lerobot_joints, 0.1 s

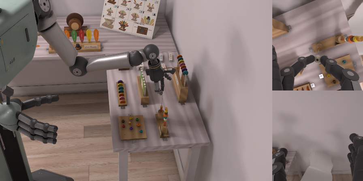R joints -25 60 69 141 -56 4 -172, 477 -345 651, 89 43 -18, 44 -90 2, 126, tips 0 -75 145, 23 74 147, 0 74 147, -23 74 147. L joints 23 6 13 87 14 -95 62, 629 389 206, 27 5 -96, 0 -100 -5, 10, tips 0 14 145, 23 -92 138, 0 -13 146, -23 -93 137. Torso joints 924. Base. Camera 899 -936 1334, -22 73 -64, 95 31 3
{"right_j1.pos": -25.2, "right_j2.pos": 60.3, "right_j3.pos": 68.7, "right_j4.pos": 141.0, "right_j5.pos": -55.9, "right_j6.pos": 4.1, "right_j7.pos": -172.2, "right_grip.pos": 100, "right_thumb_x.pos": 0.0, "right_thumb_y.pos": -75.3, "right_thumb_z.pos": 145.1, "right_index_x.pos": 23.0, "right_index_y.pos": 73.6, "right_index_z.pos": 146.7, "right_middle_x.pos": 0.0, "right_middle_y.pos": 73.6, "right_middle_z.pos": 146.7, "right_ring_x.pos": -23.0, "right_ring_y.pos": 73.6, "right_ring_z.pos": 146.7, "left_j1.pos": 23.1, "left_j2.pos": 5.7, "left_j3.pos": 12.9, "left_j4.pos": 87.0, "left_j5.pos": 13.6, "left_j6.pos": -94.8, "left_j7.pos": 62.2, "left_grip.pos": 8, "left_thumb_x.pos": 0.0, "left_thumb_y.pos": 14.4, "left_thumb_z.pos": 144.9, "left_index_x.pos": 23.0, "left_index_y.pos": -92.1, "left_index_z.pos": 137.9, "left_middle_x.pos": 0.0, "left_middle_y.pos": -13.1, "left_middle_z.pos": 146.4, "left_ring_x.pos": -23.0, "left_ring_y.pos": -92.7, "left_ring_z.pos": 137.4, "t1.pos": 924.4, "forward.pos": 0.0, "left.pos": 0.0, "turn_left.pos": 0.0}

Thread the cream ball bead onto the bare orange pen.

{"right_j1.pos": -25.2, "right_j2.pos": 60.3, "right_j3.pos": 68.7, "right_j4.pos": 141.0, "right_j5.pos": -55.9, "right_j6.pos": 4.1, "right_j7.pos": -172.2, "right_grip.pos": 100, "right_thumb_x.pos": 0.0, "right_thumb_y.pos": -75.3, "right_thumb_z.pos": 145.1, "right_index_x.pos": 23.0, "right_index_y.pos": 73.6, "right_index_z.pos": 146.8, "right_middle_x.pos": 0.0, "right_middle_y.pos": 73.6, "right_middle_z.pos": 146.8, "right_ring_x.pos": -23.0, "right_ring_y.pos": 73.6, "right_ring_z.pos": 146.8, "left_j1.pos": 23.6, "left_j2.pos": 5.6, "left_j3.pos": 12.6, "left_j4.pos": 85.8, "left_j5.pos": 13.7, "left_j6.pos": -94.1, "left_j7.pos": 62.3, "left_grip.pos": 0, "left_thumb_x.pos": 0.0, "left_thumb_y.pos": 11.4, "left_thumb_z.pos": 143.9, "left_index_x.pos": 23.0, "left_index_y.pos": -95.8, "left_index_z.pos": 134.9, "left_middle_x.pos": 0.0, "left_middle_y.pos": -8.6, "left_middle_z.pos": 145.0, "left_ring_x.pos": -23.0, "left_ring_y.pos": -95.8, "left_ring_z.pos": 134.9, "t1.pos": 924.4, "forward.pos": 0.1, "left.pos": 0.0, "turn_left.pos": 0.0}
